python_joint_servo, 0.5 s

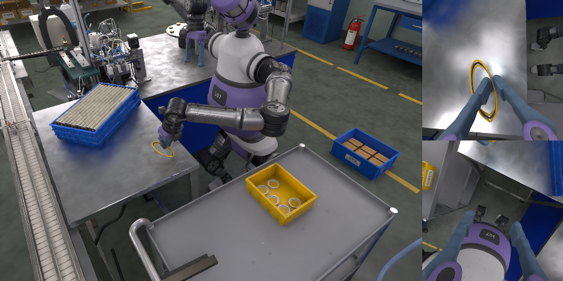R joints 141 10 -94 98 -47 81 -104, 326 46 1201, 15 13 -98, 18 -98 -10, 71. L joints 93 46 -90 88 106 -73 -37, 564 204 977, 10 -39 -91, -97 -22 -1, 3. Torso joints 202. Camera 886 1001 1699, -43 -64 -64, -83 56 0
right.servo_j([2.468, 0.174, -1.643, 1.705, -0.827, 1.420, -1.811])
right.gripper.move(0.071)
left.servo_j([1.628, 0.809, -1.569, 1.539, 1.849, -1.271, -0.648])
left.gripper.move(0.003)
torso.move(0.202)

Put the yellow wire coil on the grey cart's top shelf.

right.servo_j([2.373, 0.011, -1.738, 1.794, -1.192, 0.980, -1.789])
right.gripper.move(0.057)
left.servo_j([1.639, 1.178, -1.561, 1.865, 1.879, -1.313, -0.696])
left.gripper.move(0.000)
